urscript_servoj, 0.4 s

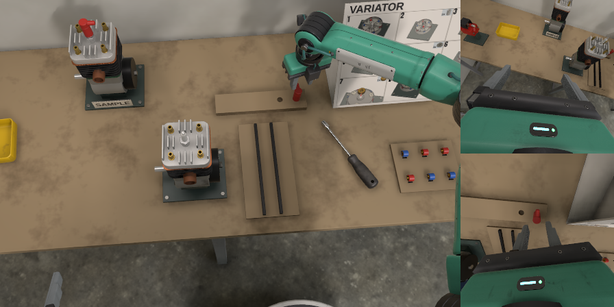R joints 103 45 -115 71 -76 78 37, 705 -398 101, 0 1 -100, -25 -97 0, 36. L joints 50 58 -6 124 -105 95 20, 546 350 363, 72 -29 -64, -38 -93 -1, 110. Torso joints 555. Base. Camera 305 87 1113, 31 -20 -93, -55 -83 -1
servoj([1.7966, 0.7909, -2.0109, 1.2476, -1.3230, 1.3587, 0.6430]) # right
rq_move(172) # right
servoj([0.8810, 1.0185, -0.1045, 2.1642, -1.8287, 1.6574, 0.3499]) # left
rq_move(0) # left
set_torso([0.555])
set_base([0.000, 0.000, 0.0000])

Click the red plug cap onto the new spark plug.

servoj([1.7753, 0.7915, -2.0131, 1.2472, -1.3328, 1.3349, 0.6457]) # right
set_base([0.000, 0.000, 0.0002])
